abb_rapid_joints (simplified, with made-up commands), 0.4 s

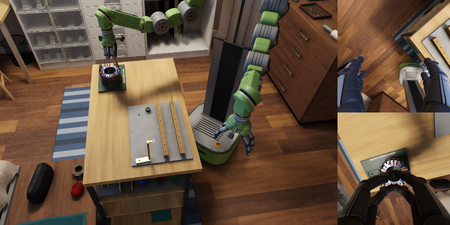R joints 36 21 44 49 117 152 51, 499 -494 1024, 0 0 -100, 87 50 0, 0, tips 19 -6 145, 18 5 146, -18 5 146, -18 -4 145. L joints 14 50 14 45 125 140 -158, 654 346 1039, 0 0 -100, 0 -100 0, 126, tips 18 74 147, 18 -74 147, -18 -74 147, -18 74 147. Torso joints 786. Base. Camera 1329 492 1908, -55 -39 -74, -58 82 0
T_ROB_R: MoveAbsJ [35.7,21.5,43.5,49.0,116.6,151.9,51.2], v10, fine, tool0;
T_ROB_R: g_MoveTo 0.0;
T_ROB_R: Set_thumb [18.5,-5.9,145.1];
T_ROB_R: Set_index [18.4,5.4,145.8];
T_ROB_R: Set_middle [-18.4,4.9,145.6];
T_ROB_R: Set_ring [-18.4,-4.4,145.4];
T_ROB_L: MoveAbsJ [13.5,50.2,14.1,44.7,125.4,140.2,-157.8], v10, fine, tool0;
T_ROB_L: g_MoveTo 126.1;
T_ROB_L: Set_thumb [18.4,74.0,146.6];
T_ROB_L: Set_index [18.4,-74.1,146.5];
T_ROB_L: Set_middle [-18.4,-74.1,146.5];
T_ROB_L: Set_ring [-18.4,74.1,146.5];
Set_torso [786.0];
Set_base [0.0,0.0,0.0];

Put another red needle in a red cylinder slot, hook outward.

T_ROB_R: MoveAbsJ [36.1,18.7,44.1,52.4,118.4,151.7,51.7], v40, fine, tool0;
T_ROB_R: g_MoveTo 0.5;
T_ROB_R: Set_thumb [18.5,17.9,130.1];
T_ROB_R: Set_index [18.4,-30.1,120.4];
T_ROB_R: Set_middle [-18.4,-30.2,120.4];
T_ROB_R: Set_ring [-18.4,29.7,120.2];
T_ROB_L: MoveAbsJ [13.5,50.1,14.1,44.7,125.4,140.3,-157.9], v10, fine, tool0;
Set_base [-0.1,0.0,0.0];
